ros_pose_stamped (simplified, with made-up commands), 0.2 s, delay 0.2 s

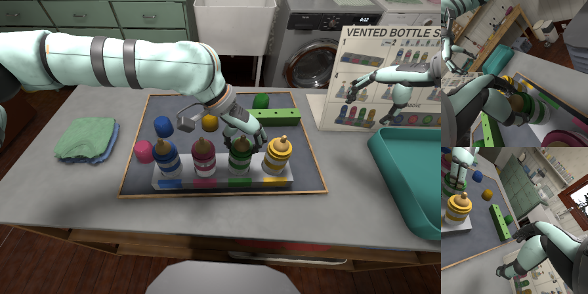R 469 -282 214, 0 0 -100, 82 57 0, 63, tips 12 2 104, 18 77 105, 3 77 105. L 411 -26 140, 0 1 -100, 11 99 1, 43, tips 13 -12 105, 18 -66 105, 3 -68 106. Base. Head 3 45. Camera 155 4 491, 59 4 -81, 6 -100 -1
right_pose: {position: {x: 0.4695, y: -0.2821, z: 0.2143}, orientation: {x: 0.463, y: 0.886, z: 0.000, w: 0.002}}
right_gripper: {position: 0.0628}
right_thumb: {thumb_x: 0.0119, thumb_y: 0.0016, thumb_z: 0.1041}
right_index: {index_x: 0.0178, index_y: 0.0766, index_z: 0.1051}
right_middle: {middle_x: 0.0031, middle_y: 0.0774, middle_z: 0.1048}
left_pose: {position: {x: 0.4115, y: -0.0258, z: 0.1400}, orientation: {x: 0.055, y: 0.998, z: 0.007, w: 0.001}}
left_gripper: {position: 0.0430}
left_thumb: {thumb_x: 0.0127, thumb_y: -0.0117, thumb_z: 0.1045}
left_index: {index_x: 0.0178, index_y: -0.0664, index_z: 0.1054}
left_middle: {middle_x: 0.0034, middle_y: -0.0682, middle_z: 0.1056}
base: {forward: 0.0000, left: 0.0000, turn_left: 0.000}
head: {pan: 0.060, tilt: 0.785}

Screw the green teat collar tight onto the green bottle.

right_pose: {position: {x: 0.4693, y: -0.2830, z: 0.2139}, orientation: {x: 0.463, y: 0.886, z: 0.000, w: 0.002}}
right_gripper: {position: 0.0626}
right_thumb: {thumb_x: 0.0113, thumb_y: 0.0012, thumb_z: 0.1039}
right_index: {index_x: 0.0181, index_y: 0.0764, index_z: 0.1051}
right_middle: {middle_x: 0.0032, middle_y: 0.0780, middle_z: 0.1048}
left_pose: {position: {x: 0.4113, y: -0.0274, z: 0.1414}, orientation: {x: -0.348, y: 0.938, z: 0.006, w: -0.001}}
left_gripper: {position: 0.0280}
left_thumb: {thumb_x: 0.0155, thumb_y: -0.0437, thumb_z: 0.0955}
left_index: {index_x: 0.0175, index_y: -0.0451, index_z: 0.1001}
left_middle: {middle_x: 0.0039, middle_y: -0.0560, middle_z: 0.1024}
base: {forward: 0.0001, left: 0.0001, turn_left: 0.001}
